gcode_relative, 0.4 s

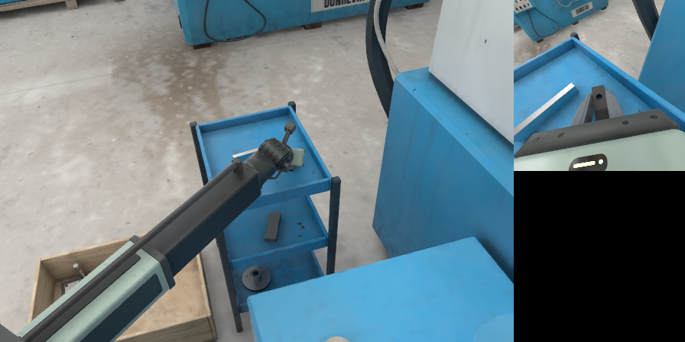R -10 -969 651, 20 -73 -66, -96 -27 0, 27. Camera -498 -77 1516, 43 -61 -67, -86 -51 -8

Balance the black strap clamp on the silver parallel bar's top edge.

G91 G1 X0.1 Y-0.1 Z11.6 A0.1 B0.0 C0.0 S0.2
